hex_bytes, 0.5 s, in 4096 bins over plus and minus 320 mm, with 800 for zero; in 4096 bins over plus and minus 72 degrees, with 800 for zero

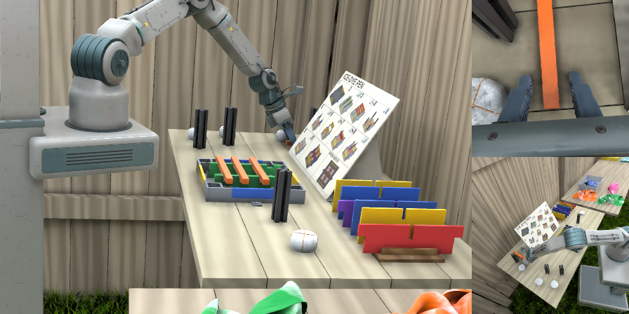R 227 525 2048, 52 85 8, 14 0 -99, 40. Base. Camera 544, 2 28 96, 100 -8 0

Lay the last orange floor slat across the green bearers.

7FF801804800800800FFF800800800
